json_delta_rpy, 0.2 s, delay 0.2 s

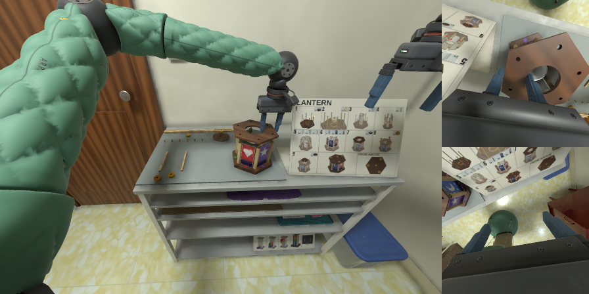R 561 -357 320, 0 0 -100, 0 -100 0, 110. L 676 -92 169, 0 0 -100, -19 98 0, 45. Base. Camera 147 10 446, 80 14 -59, 16 -99 -1

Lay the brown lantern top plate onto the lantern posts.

{"left": {"position": {"x": 0.1, "y": -0.2, "z": -1.8}, "grip": 0.33}}
